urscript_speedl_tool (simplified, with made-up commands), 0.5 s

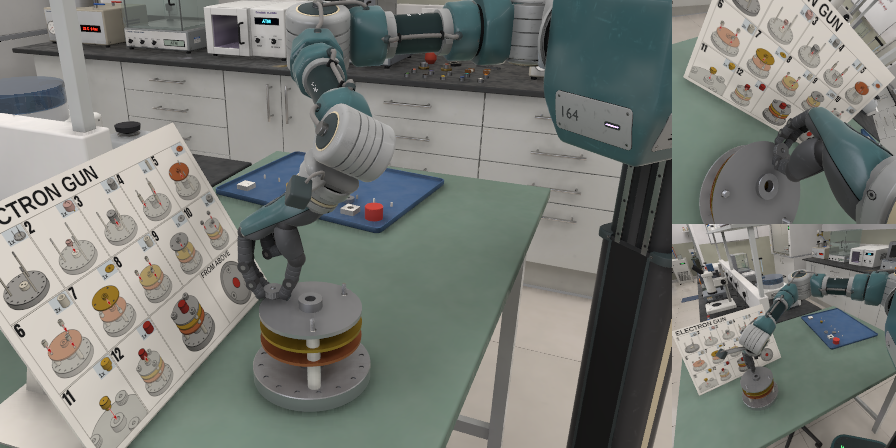R -84 404 705, 0 100 -2, -92 1 40, 16, tips 15 30 124, 24 59 125, 6 61 126, -10 42 56, -22 42 51. Base. Camera 523, 0 41 91, 100 1 0

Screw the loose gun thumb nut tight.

speedl(in_tool([0.000, -0.001, 0.003, 0.01, -0.01, 1.43]), a=5)
rq_move(253)
set_thumb([0.000, 0.000, 0.000])
set_index([0.000, 0.000, 0.000])
set_middle([0.000, 0.000, 0.000])
set_ring([0.000, 0.000, 0.000])
set_little([0.000, 0.000, 0.000])
set_base([0.000, 0.000, 0.000])
